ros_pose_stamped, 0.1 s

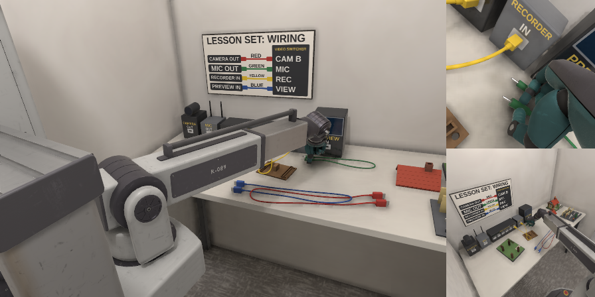R 775 -129 7, -2 5 -100, 96 27 -1, 0, tips 18 36 104, 19 57 104, 7 32 71, -8 28 65, -16 31 57. Base. Camera -276 -492 596, 73 54 -43, 56 -82 -8
pose: {position: {x: 0.7746, y: -0.1293, z: 0.0068}, orientation: {x: -0.605, y: -0.796, z: -0.013, w: 0.023}}
gripper: {position: 0.0000}
thumb: {thumb_x: 0.0177, thumb_y: 0.0365, thumb_z: 0.1042}
index: {index_x: 0.0190, index_y: 0.0571, index_z: 0.1037}
middle: {middle_x: 0.0071, middle_y: 0.0318, middle_z: 0.0713}
ring: {ring_x: -0.0078, ring_y: 0.0279, ring_z: 0.0654}
little: {little_x: -0.0165, little_y: 0.0308, little_z: 0.0566}
base: {forward: 0.0000, left: 0.0000, turn_left: 0.000}

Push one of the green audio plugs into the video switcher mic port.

pose: {position: {x: 0.7752, y: -0.1294, z: 0.0189}, orientation: {x: -0.604, y: -0.796, z: -0.013, w: 0.024}}
thumb: {thumb_x: 0.0180, thumb_y: 0.0426, thumb_z: 0.1005}
index: {index_x: 0.0202, index_y: 0.0494, index_z: 0.0993}
middle: {middle_x: 0.0071, middle_y: 0.0327, middle_z: 0.0695}
ring: {ring_x: -0.0078, ring_y: 0.0289, ring_z: 0.0634}
little: {little_x: -0.0160, little_y: 0.0309, little_z: 0.0571}
base: {forward: -0.0001, left: 0.0000, turn_left: 0.000}
